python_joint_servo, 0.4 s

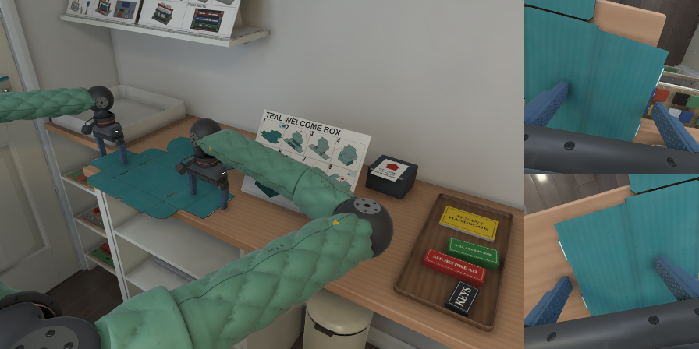R joints 88 27 -86 104 -91 91 -97, 725 34 15, 0 4 -100, 10 99 4, 110. L joints 103 66 -104 99 96 -85 26, 769 487 15, -1 -4 -100, 9 99 -4, 110. Torso joints 524. Base. Camera -25 -576 661, 75 43 -51, 50 -87 1
right.servo_j([1.539, 0.471, -1.501, 1.823, -1.588, 1.586, -1.695])
right.gripper.move(0.110)
left.servo_j([1.790, 1.158, -1.819, 1.726, 1.681, -1.488, 0.458])
left.gripper.move(0.110)
torso.move(0.524)
base.move(0.000, 0.000, 0.000)

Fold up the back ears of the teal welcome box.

right.servo_j([1.538, 0.452, -1.511, 1.809, -1.592, 1.578, -1.690])
left.servo_j([1.808, 1.146, -1.852, 1.737, 1.684, -1.468, 0.477])
base.move(0.000, 0.000, -0.001)
